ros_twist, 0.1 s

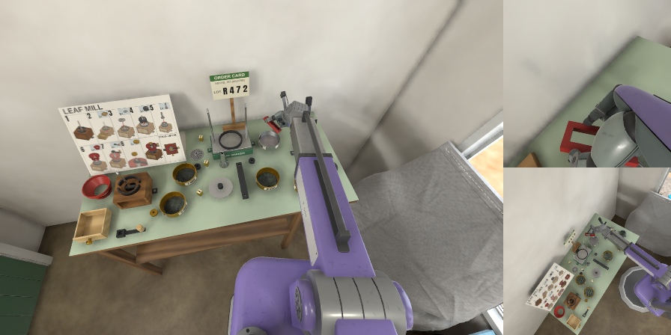R 819 137 75, 18 77 -62, 65 -56 -51, 18, tips 15 17 122, 15 69 123, 7 32 70, -8 28 65, -17 31 57. Base. Camera 27 176 842, 55 4 -83, 7 -100 0

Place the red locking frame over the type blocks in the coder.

twist: {linear: {x: -0.063, y: -0.030, z: 0.029}, angular: {x: 0.58, y: 0.64, z: -0.90}}
gripper: {position: 0.004}
thumb: {thumb_x: 0.000, thumb_y: 0.000, thumb_z: 0.000}
index: {index_x: 0.000, index_y: 0.000, index_z: 0.000}
middle: {middle_x: 0.000, middle_y: 0.000, middle_z: 0.000}
ring: {ring_x: 0.000, ring_y: 0.000, ring_z: 0.000}
little: {little_x: 0.000, little_y: 0.000, little_z: 0.000}
cmd_vel: {linear: {x: 0.000, y: 0.000}, angular: {z: 0.00}}
